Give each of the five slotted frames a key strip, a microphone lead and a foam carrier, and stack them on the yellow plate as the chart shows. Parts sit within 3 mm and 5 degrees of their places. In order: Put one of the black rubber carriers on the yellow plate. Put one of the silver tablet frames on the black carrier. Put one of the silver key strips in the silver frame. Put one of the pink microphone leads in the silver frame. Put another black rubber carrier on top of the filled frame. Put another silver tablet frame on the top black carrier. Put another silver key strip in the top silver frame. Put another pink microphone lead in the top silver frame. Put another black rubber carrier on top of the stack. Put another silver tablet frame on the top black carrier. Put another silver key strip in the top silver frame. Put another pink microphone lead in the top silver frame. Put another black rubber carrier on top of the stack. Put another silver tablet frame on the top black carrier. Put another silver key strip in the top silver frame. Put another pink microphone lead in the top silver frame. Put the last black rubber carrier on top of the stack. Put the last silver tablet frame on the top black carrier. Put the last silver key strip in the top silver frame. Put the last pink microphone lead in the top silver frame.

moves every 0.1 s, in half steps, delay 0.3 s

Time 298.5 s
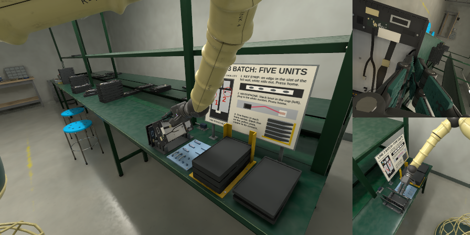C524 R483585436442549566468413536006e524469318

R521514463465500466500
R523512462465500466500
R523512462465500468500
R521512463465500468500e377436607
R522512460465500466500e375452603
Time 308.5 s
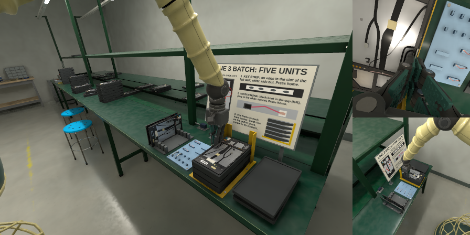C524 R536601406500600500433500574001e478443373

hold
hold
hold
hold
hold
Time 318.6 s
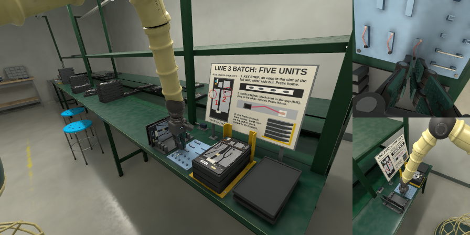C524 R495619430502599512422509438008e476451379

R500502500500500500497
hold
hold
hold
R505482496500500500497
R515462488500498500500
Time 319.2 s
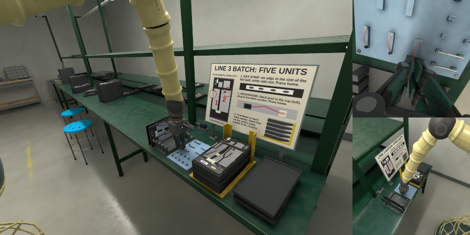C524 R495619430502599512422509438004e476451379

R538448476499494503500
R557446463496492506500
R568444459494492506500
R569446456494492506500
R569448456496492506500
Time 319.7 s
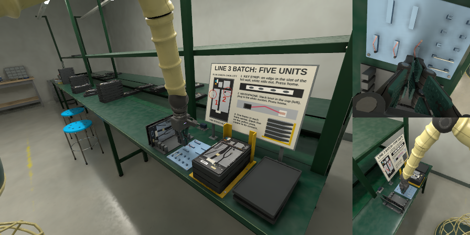C524 R500611426501599511423508436003e479446374

R571454454496492506500
R576472450
R581490448
R583500447
R581502448
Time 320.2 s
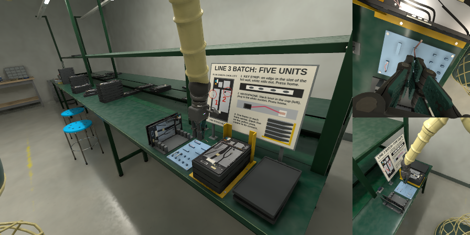C524 R517599415495600507428501431003e495439354

R578502449
R573504453
R556508466
R535512479
R514508491
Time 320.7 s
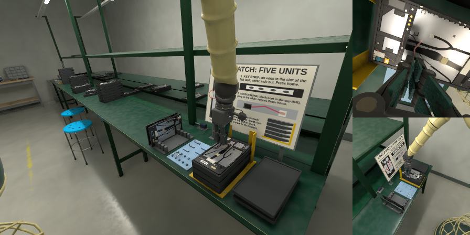C524 R541598399494600506428500430003e507442338

R501502497
hold
hold
hold
R500502500
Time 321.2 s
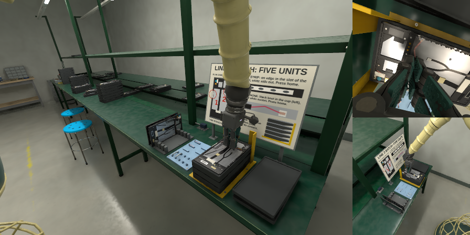C524 R548600395494600506428500430003e511446332

R498502501500502500500
R498504501
R498508501
R500510500
R500500500
hold
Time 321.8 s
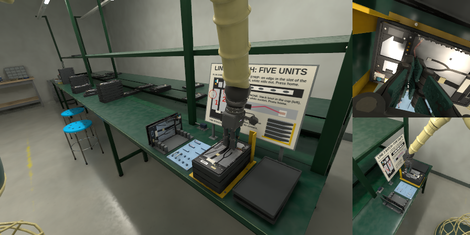C524 R548600395495600506428500431003e511446333

hold
hold
hold
hold
hold
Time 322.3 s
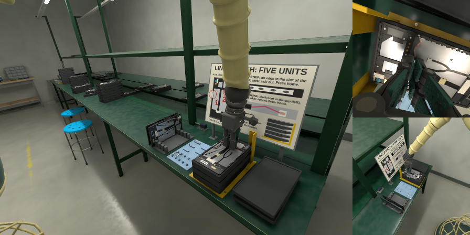C524 R548601395495600506428500431003e511446333

R498498501
R498498501500500500503
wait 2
R501494502
R500490500
R503490490503502503500
R507494483506504506500
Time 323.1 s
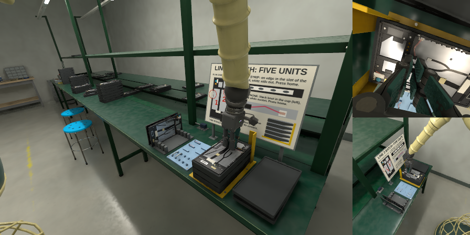C524 R548601395495600506428500431008e511446333

R511498477509504507500
R512502479507502508500
R506502487504502505500
R501500497
hold
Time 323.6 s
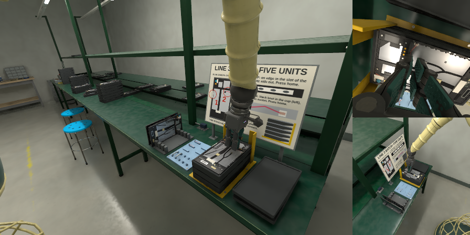C524 R549600391491599511426500433008e515446326

hold
hold
hold
R499500498
hold
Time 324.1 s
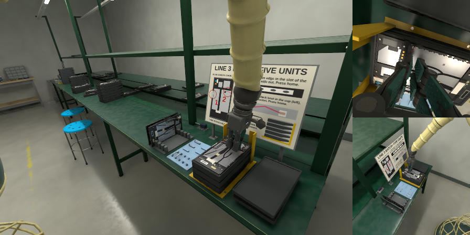C524 R550600391489599512426500433008e517448322

hold
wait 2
R498500501
R498502501
R498504501
R498508501
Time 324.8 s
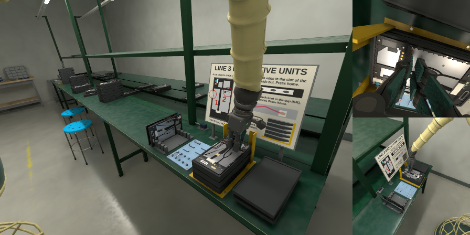C524 R550600390489599512426500433008e517448322

R500510500
R500510500
R498510501
R498514501
R498518501
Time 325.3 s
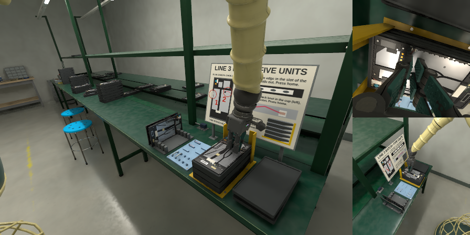C524 R550602390489599512426500433007e517449322

R500500500
hold
hold
hold
hold
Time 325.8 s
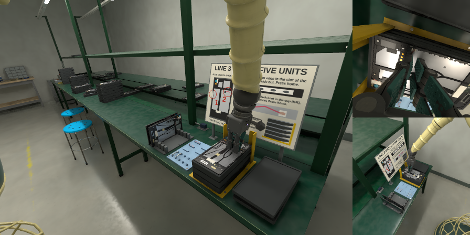C524 R550602391490599511426500433008e517449323

hold
R502490493500506500500
R506476487500516500500
R512474479500528500500
R514480474499540498500
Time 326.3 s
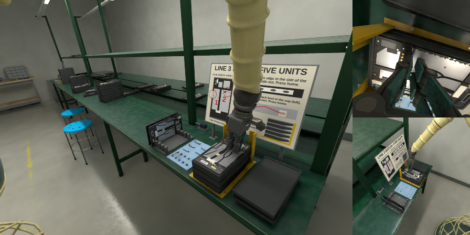C524 R550602390490599512425500434008e517449323

R508490476497552499500
R505498483497562499500
R502500487497574497500
R498500484495584498500
R500498481495590498500
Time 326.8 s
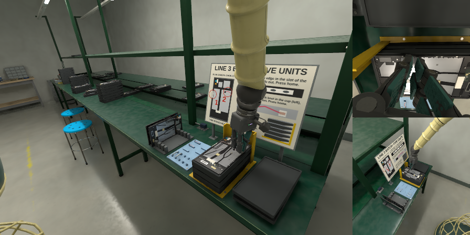C524 R553597385495599514407500464008e514442322

R499500479495592498500
R503500478495594498500
R508500474495594498500
R516500467494594500500
R520500461494594502500
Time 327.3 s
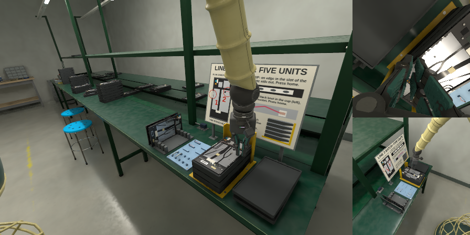C524 R553597380507599509410502543008e502435339

R523500458495594504500
R525500457495594504500e467530563
R525500457495594504500e471538561
R524500460495594504500
R523500458494594502500
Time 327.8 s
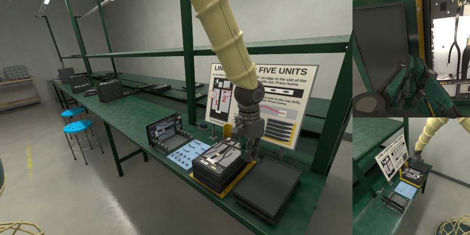C524 R558597371509600499467504594008e491437357

R525502457494594502500
R526504459497594503500
R527508463499594504500
R528512465501594504500
R529514467501594504500
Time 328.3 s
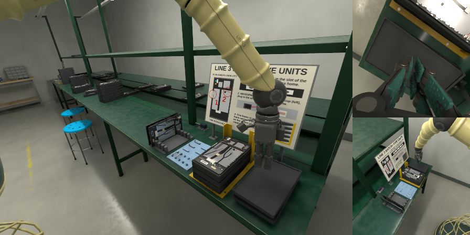C524 R565597359499599490560508580008e486448370

R527514469503594503500e525542493
R527514469503594501500
R527514469503590501500
R526512472503584503500
R521514476503574503500
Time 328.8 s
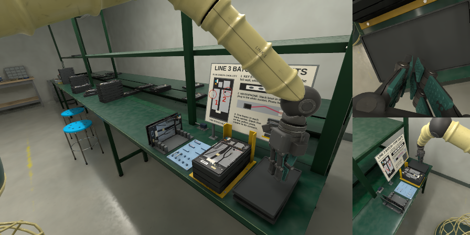C524 R573601350489599497599511505008e492460370

R515518482503564501500e516524490
R507524491500552500500
R502528495500542500500
R500524500502530499500
R499518498502520499500
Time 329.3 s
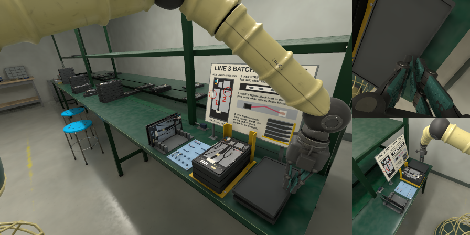C524 R579605344489599508579514440008e499468365

R498508501
R498502501500504500500
hold
hold
hold
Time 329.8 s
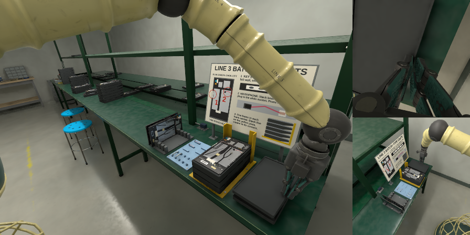C524 R579610343490599511565514425008e500472365

R498500501499500498500
R498504501501500497500
R498506501
R500508500
R499510503
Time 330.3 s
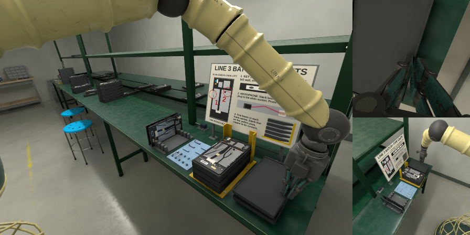C524 R579611343491599511564514425008e500472365

R498510501
R498498501
hold
hold
hold
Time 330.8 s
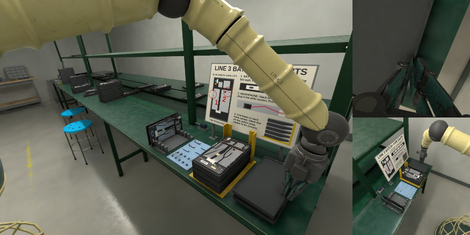C524 R579612343492599511564514425008e501473364

hold
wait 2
R498500501499500498492
hold
R498500501500500500500
R500502500
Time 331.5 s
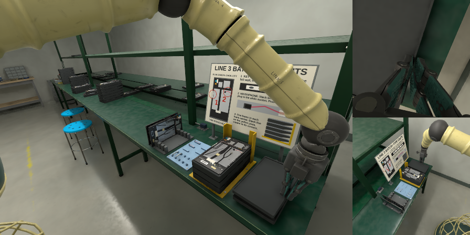C524 R579612343491599511564514425008e501472364

hold
hold
hold
hold
R500500500
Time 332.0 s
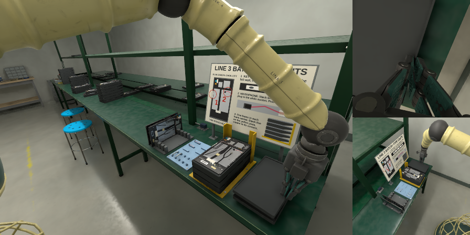C524 R579612343492599511564514425005e501472364

R500494500
R500486500
hold
hold
R498498501
hold
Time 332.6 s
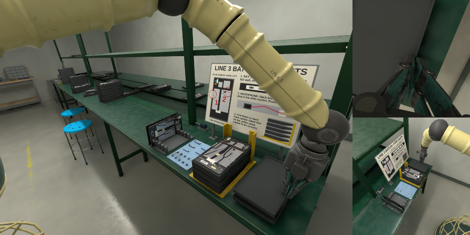C524 R579610343492599511564514425003e500471364

hold
hold
R498496501
R499496503
hold
hold
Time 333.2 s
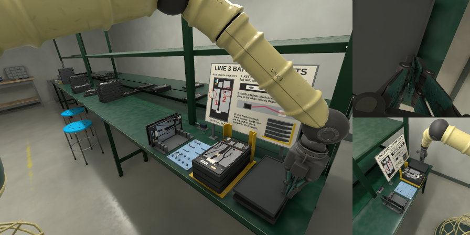C524 R579610343492599511564514425003e500471364

hold
R497478499500492500500
R495454498500482500500
R492430494500470500500e484452502
R490422495498460501500
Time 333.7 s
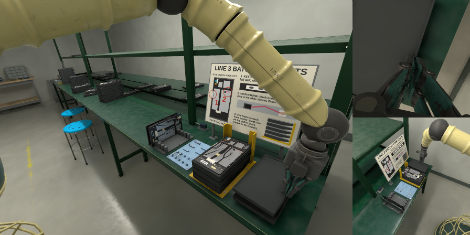C524 R579610344492599511565514425003e500471365

R486434503499452503500
R484458514499448503500
R483480523500446500500
R482492532500444500500e484492514
R480498533500444500500
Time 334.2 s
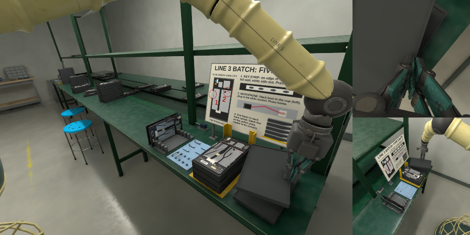C524 R576593343488599507586514451003e496458365

R479500531500446500500
R481498530501446502500
R479498531501446502500
R477498536500446500500
R470498540500446500500e473488520
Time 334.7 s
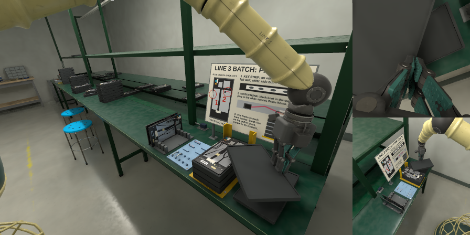C524 R571592351486599500599514500003e491455367

R461498546500446500500e468488524
R455498548500446500500e464482523
R454498550500446500500e465480521
R455498552500446500500e465482521
R454500550501446502500e465484521
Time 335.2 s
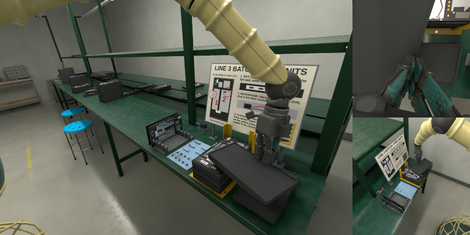C524 R564592362488599493586514549003e485451372

R454498550501446502500
R451498547500446500500
R448498544500446500500
R446498540501446502500
R448498538501446502500
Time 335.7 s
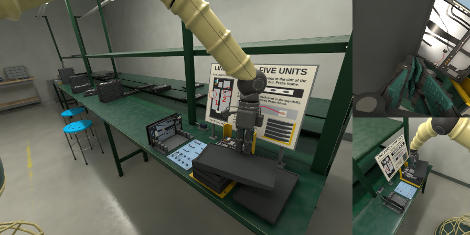C524 R552592376493599488551514585003e476446377

R448498538500446500500
R446498538500446500500
R449498537500446500500
R452498532501446502500
R457500528501446502500
